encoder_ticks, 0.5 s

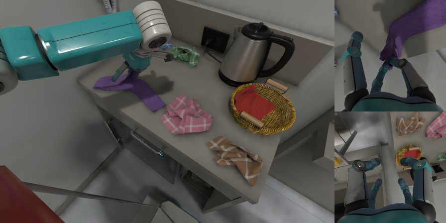R joints 27 44 -43 134 37 -99 38, 359 -198 413, 33 8 -94, 82 48 33, 59, tips 0 -36 123, 37 0 123, 0 36 123, -37 0 123. L joints 19 21 -30 84 -7 -98 109, 441 359 255, 17 56 -81, -11 -81 -58, 0, tips 0 4 124, 75 0 122, 0 -8 124, -76 0 122. Torso joints 641. Base. Head 31 54. Camera 138 38 595, 50 30 -81, 52 -85 0
2356,2544,1557,3567,2474,921,2482,59,0,-36,123,37,0,123,0,36,123,-37,0,123,2260,2290,1706,3003,1965,938,3290,0,0,4,124,75,0,122,0,-8,124,-76,0,122,641,0,0,2048,2405,2668

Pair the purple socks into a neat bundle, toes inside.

2356,2544,1557,3567,2474,921,2482,59,0,-36,123,37,0,123,0,36,123,-37,0,123,2260,2243,1721,2964,1951,950,3352,0,0,-28,97,76,0,122,0,31,85,-76,0,122,641,0,0,2048,2405,2668
